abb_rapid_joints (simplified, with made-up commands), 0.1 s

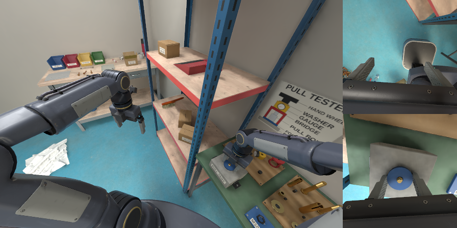R joints -13 26 -3 111 -24 50 58, 416 -165 69, 0 0 -100, -51 -86 0, 54. L joints 0 -7 -1 101 -20 86 0, 331 315 267, 0 0 -100, 0 -100 0, 110. Torso joints 504. Base. Camera 51 28 666, 71 24 -66, 33 -95 0
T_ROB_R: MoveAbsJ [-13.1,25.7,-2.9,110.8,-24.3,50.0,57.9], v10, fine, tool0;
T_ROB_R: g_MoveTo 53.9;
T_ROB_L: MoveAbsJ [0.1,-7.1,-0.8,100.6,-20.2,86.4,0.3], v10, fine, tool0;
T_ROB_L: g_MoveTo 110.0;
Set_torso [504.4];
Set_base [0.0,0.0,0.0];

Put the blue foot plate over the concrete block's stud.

T_ROB_R: MoveAbsJ [-13.1,25.8,-2.9,110.7,-24.3,50.0,57.8], v10, fine, tool0;
T_ROB_R: g_MoveTo 65.9;
Set_base [-0.1,0.0,0.0];
